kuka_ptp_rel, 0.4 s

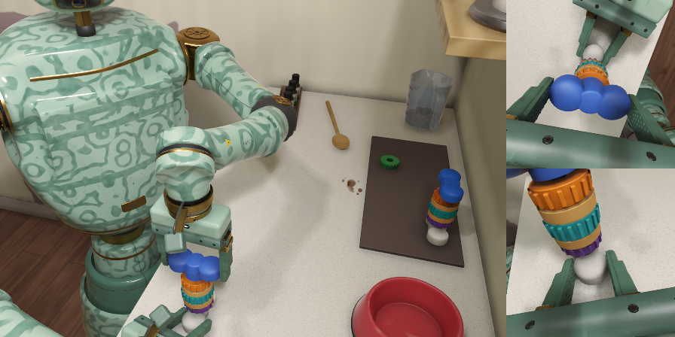R joints 70 23 -71 54 -80 100 -127, 517 -51 18, -39 82 -42, 90 43 0, 39. L joints 90 1 -69 74 129 -138 -113, 501 -28 130, -1 0 -100, -82 -57 1, 92. Torso joints 321. Base. Camera 953 -243 667, -66 48 -58, 59 81 0

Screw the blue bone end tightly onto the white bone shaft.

R: PTP_REL {A1 0.01, A2 -0.03, A3 -0.01, A4 -0.08, A5 -0.01, A6 0.04, A7 -0.05}
R: GRIP(0.0)
L: PTP_REL {A1 -0.73, A2 -0.25, A3 1.17, A4 0.26, A5 0.10, A6 -1.71, A7 -6.47}
L: GRIP(103.3)
